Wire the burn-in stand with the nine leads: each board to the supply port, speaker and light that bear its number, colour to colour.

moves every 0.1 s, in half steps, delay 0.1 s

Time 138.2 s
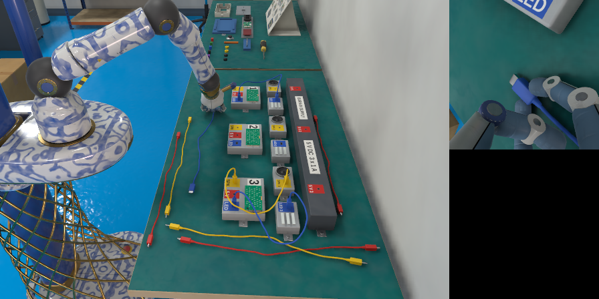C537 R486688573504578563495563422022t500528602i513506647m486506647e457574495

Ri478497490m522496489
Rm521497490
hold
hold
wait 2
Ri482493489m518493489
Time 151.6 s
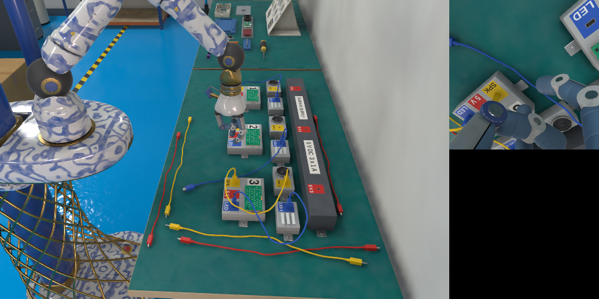C537 R498660476489599492595513530033t500528602i520511647m480511647e442551494

R444546456483486557500
R447564459481488553500e559596516
R452572465484492545500e553598515
R460568472489494534500e541584507
R472552482496496520500
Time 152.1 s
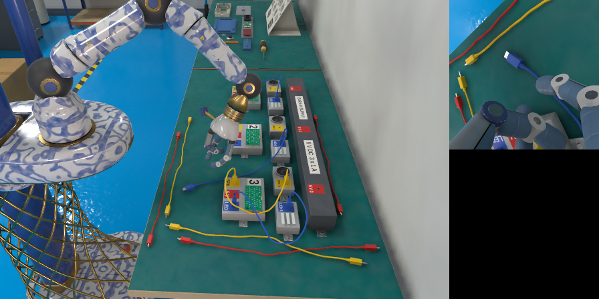C537 R483674465447581474574559534033t500528603i520511647m480511647e456574497

R482534491
R491516495
hold
hold
R488506493
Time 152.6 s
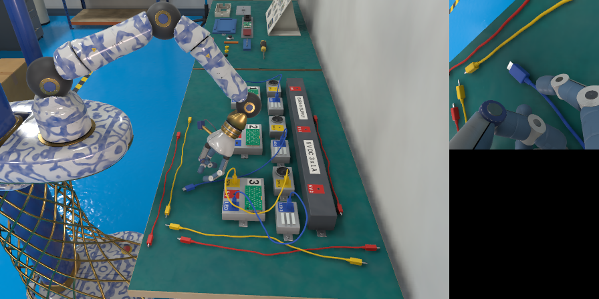C537 R479681463443578473570563534033t500528602i520511647m480511647e458577497

R475512485497498499500
R474514482499494498500
R475516485
R478518486500498500500
R483520488
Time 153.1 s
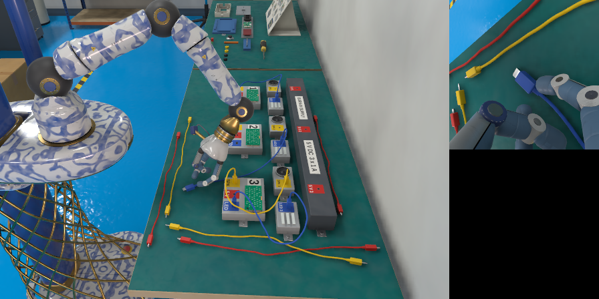C537 R473685459444578471569563535033t500528602i520511647m480511647e457576497

R490522494
R496520497
R500512500
Ri501503501m499503501
Ri501507502m499506502
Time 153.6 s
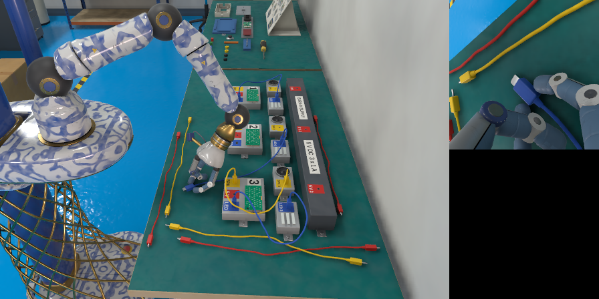C537 R472689458444578471569563535031t500528602i519508646m481509646e458578496

Ri502510503m499509503
Ri489501501m511500501
Ri484497497m515497498
Rm517497496
Rm520496492
Rm521497491
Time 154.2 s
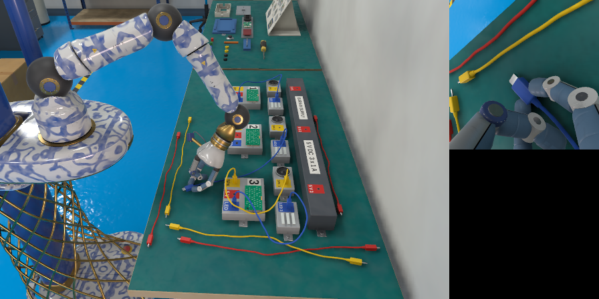C537 R472689458445578471569563535022t500528603i514506646m487506647e458578496

hold
Rm518498492
hold
hold
hold
Ri481493490m516493490
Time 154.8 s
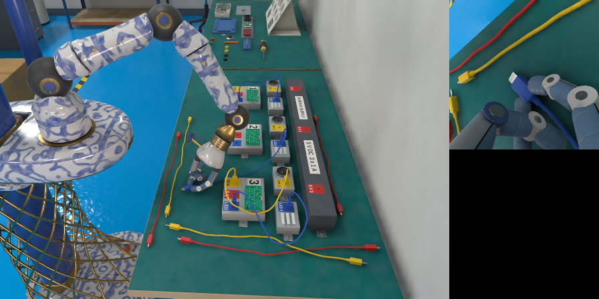C537 R472689458444578471569563535021t500528602i515505647m489505647e458578496

Ri479492488m517492489
Rm517493489
Ri482497490m518497490
Ri483499492m518500491
Rt500500499
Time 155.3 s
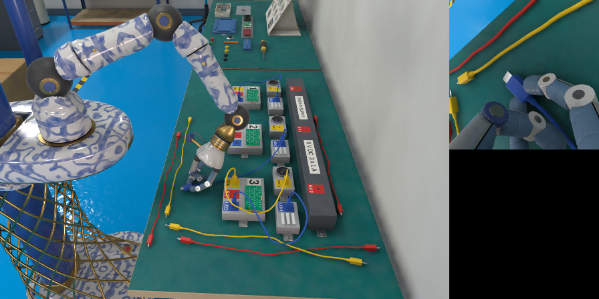C537 R472689458444578471569563535020t500528603i514500645m488500645e458578496

hold
hold
hold
R500488500
R501470502
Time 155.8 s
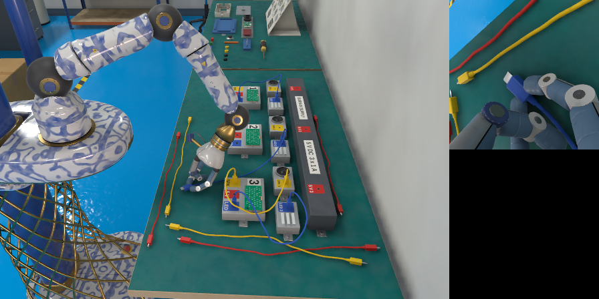C537 R472689458444578471569563535020t500528601i514500645m488500645e458578496

R503446505499500494500
R507426510497502484500
R513414523496504469500
R520414533497506455500e419398530
R526426541495508447500e411406531
